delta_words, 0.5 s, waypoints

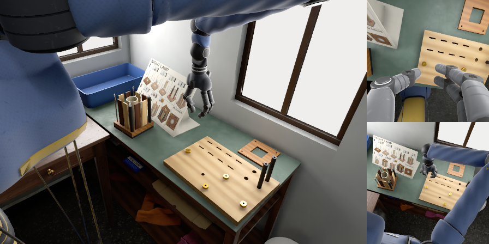R 91 605 986, 4 100 -2, 78 -5 -63, 29, tips 0 -26 177, 15 25 178, -15 25 178. Camera 1611, 3 56 83, 100 -5 0

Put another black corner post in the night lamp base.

R right 138 down 16 near 118 tipnear 1 cw 25 open 1t500500500i500501501m500501500
